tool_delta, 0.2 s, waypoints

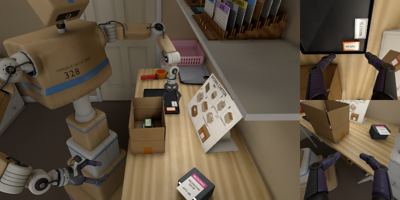R -215 704 465, 70 50 50, 58 0 -81, 50, tips 0 -33 146, 0 33 146. L 126 784 1037, 0 100 -7, 100 0 2, 77, tips 0 47 146, 0 -46 147. Base. Camera 872, -1 60 80, 100 2 0

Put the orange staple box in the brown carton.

R500500500500500500499t500499500i500500500 L503500524500500501501t500500500i500500500
